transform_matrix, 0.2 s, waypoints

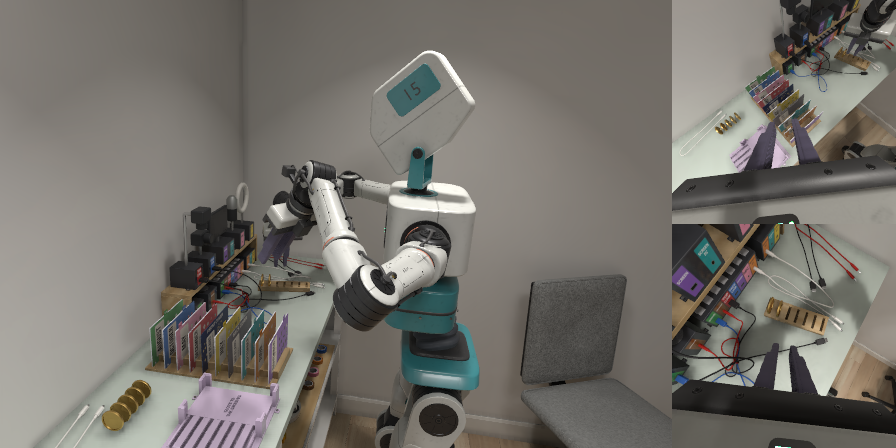R 507 -273 156, 13 -35 -93, -93 -37 0, 20. L 408 212 370, 47 -33 -82, -57 -82 0, 30. Base. Camera 128 1218 767, 12 -95 -29, -99 -14 5
right matrix: 0.342 -0.930 0.135 0.507 -0.863 -0.367 -0.347 -0.273 0.372 0.002 -0.928 0.156; gripper: 0.020
left matrix: 0.671 -0.572 0.472 0.408 -0.469 -0.820 -0.328 0.212 0.574 -0.002 -0.819 0.370; gripper: 0.030
base: 0.000 0.000 0.000

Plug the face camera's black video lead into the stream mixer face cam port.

right matrix: 0.206 -0.975 0.083 0.490 -0.895 -0.222 -0.388 -0.287 0.397 0.005 -0.918 0.143
left matrix: 0.671 -0.572 0.472 0.408 -0.469 -0.820 -0.327 0.212 0.574 -0.002 -0.819 0.370
